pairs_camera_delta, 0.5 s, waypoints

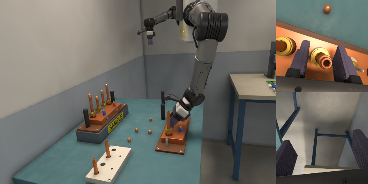R 110 -432 1689, 8 95 30, 7 -31 95, 94. L 165 146 958, -58 73 36, 18 -32 93, 41. Base. Camera 519, -8 -95 -30

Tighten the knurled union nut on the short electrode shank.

R: position x=+0 y=+0 z=+0 | L: position x=-1 y=+1 z=-1 rotation rx=-4.7 ry=-60.0 rz=-19.4 | base forward=+0 left=+0 turn_left=+0.0
